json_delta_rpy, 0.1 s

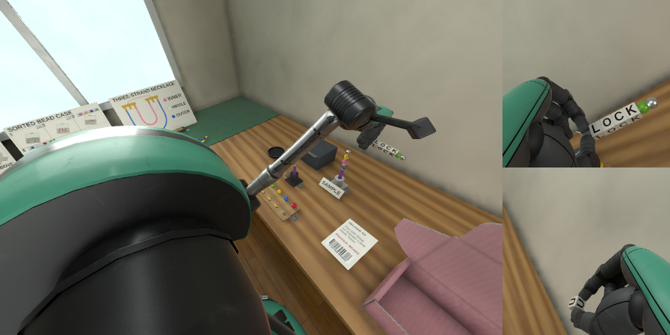R 579 -261 1038, 30 30 -90, 64 64 43, 3, tips 15 34 124, 16 59 125, 7 45 64, -10 42 57, -22 41 52. L 558 240 995, 29 6 -96, -95 -10 -30, 0, tips 18 -36 106, 19 -56 108, 7 -44 67, -10 -41 59, -21 -40 54. Base. Head 58 38. Camera 123 73 1287, 32 67 -67, 84 -53 -13

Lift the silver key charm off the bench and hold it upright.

{"right": {"grip": 0.00}, "left": {"position": {"x": -3.9, "y": -5.1, "z": 2.1}, "rotation": {"roll": -6.4, "pitch": -0.6, "yaw": -0.4}, "thumb": {"thumb_x": -0.1, "thumb_y": -1.1, "thumb_z": -0.1}}}
